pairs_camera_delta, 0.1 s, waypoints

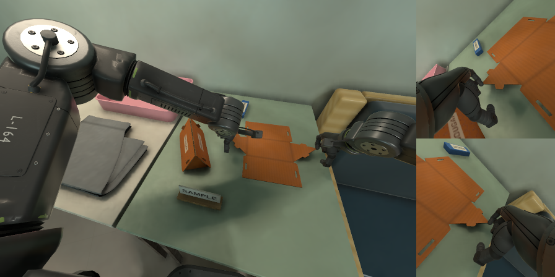R 344 55 508, -2 74 68, 20 -66 72, 28, tips 13 11 91, 13 67 91, 5 37 62, -8 34 55, -18 33 50. L 67 18 546, -1 73 68, -18 67 -72, 29, tips 13 -11 91, 13 -68 91, 5 -37 63, -8 -34 56, -18 -33 50. Base. Camera 436, 0 -69 -72

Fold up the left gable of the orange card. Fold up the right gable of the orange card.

R: position x=-21 y=-18 z=-12 rotation rx=-0.2 ry=-1.0 rz=-0.8 grip=-1 thumb thumb_x=+0 thumb_y=-1 thumb_z=+0 index index_x=+0 index_y=-2 index_z=+1 middle middle_x=+0 middle_y=+0 middle_z=+0 ring ring_x=+0 ring_y=+0 ring_z=+0 little little_x=+0 little_y=+0 little_z=+0 | L: position x=+21 y=-12 z=-19 rotation rx=-0.2 ry=+0.6 rz=+0.5 grip=+1 thumb thumb_x=+0 thumb_y=+0 thumb_z=+0 index index_x=+0 index_y=+1 index_z=+1 middle middle_x=+0 middle_y=+0 middle_z=+0 ring ring_x=+0 ring_y=+0 ring_z=+0 little little_x=+0 little_y=+0 little_z=+0 | base forward=+0 left=+0 turn_left=+0.0
